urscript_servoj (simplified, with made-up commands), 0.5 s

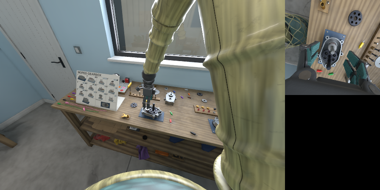R joints 151 -9 6 115 8 -34 115, 656 -116 132, 1 0 -100, 93 -38 1, 83. Torso joints 617. Base. Camera 135 -11 618, 78 -10 -62, -13 -99 0
servoj([2.6351, -0.1597, 0.1063, 2.0152, 0.1483, -0.6013, 2.0081])
rq_move(67)
set_torso([0.617])
set_base([0.000, 0.000, 0.0000])

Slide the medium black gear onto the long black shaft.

servoj([2.5473, -0.2285, 0.1366, 1.8218, 0.1660, -0.6982, 2.0741])
